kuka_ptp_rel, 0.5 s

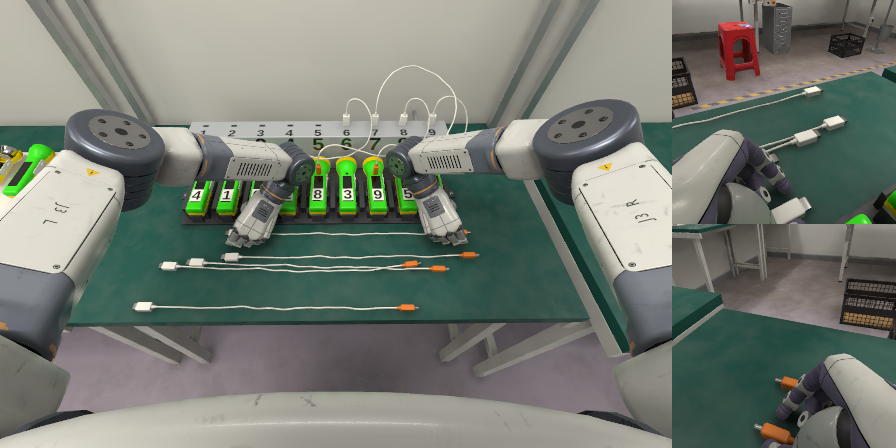R joints 83 16 -130 60 105 -102 -131, 511 -290 14, 5 -61 -79, -100 -8 0, 10, tips 16 29 125, 15 65 125, 6 43 74, -10 40 66, -21 39 60. L joints 81 11 -124 61 100 -106 -128, 509 238 15, 11 61 -78, 98 -18 0, 15, tips 15 -25 125, 15 -67 125, 6 -44 74, -10 -40 66, -21 -39 59. Torso joints 705. Base. Head 0 55. Camera 122 0 605, 57 0 -82, 0 -100 0

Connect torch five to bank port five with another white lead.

R: PTP_REL {A1 -0.66, A2 0.28, A3 1.15, A4 -1.86, A5 1.65, A6 -0.60, A7 1.56}
R: GRIP(0.0)
R: SET_thumb({thumb_x -0.1, thumb_y 8.6, thumb_z -0.6})
R: SET_index({index_x 1.4, index_y -7.9, index_z 0.2})
L: PTP_REL {A1 -1.46, A2 -0.18, A3 2.30, A4 -4.75, A5 3.27, A6 -1.58, A7 3.38}
L: GRIP(5.3)
L: SET_thumb({thumb_x 0.3, thumb_y -5.7, thumb_z -0.2})
L: SET_index({index_x 0.6, index_y 6.1, index_z 0.1})
